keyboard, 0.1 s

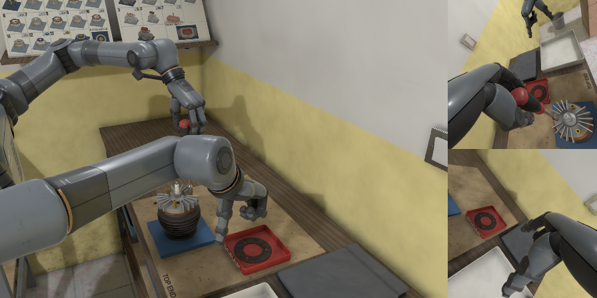R 26 454 601, 0 100 0, 68 0 73, 71, tips 17 -13 122, 29 105 124, 6 43 74, -13 40 66. L -106 387 934, -2 100 1, -77 -2 64, 36, tips 17 -21 123, 26 -74 125, 6 -74 124, -13 -41 59. Base. Camera 738, -1 43 90, 100 2 0

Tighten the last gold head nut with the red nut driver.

L> q11 z4 ring 0 0 2
